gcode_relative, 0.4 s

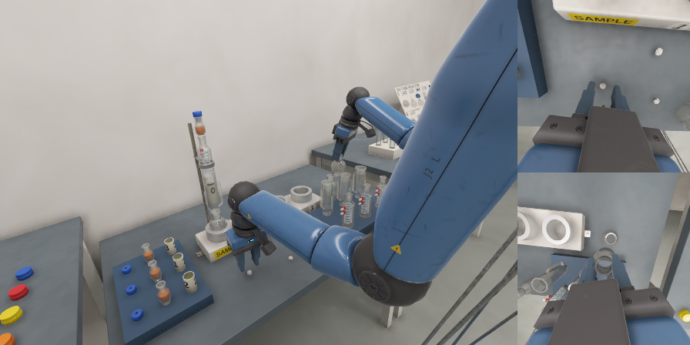R 608 -265 193, 28 6 -96, 22 -97 0, 31. L 517 245 43, 17 -3 -99, -17 -98 0, 33. Camera 41 509 533, 76 -53 -39, -60 -80 -9

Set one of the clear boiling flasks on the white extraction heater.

T1 G91 G1 X19.4 Y88.5 Z5.6 A0.2 B-1.1 C2.6 S21.1
T2 G91 G1 X0.1 Y-0.1 Z0.0
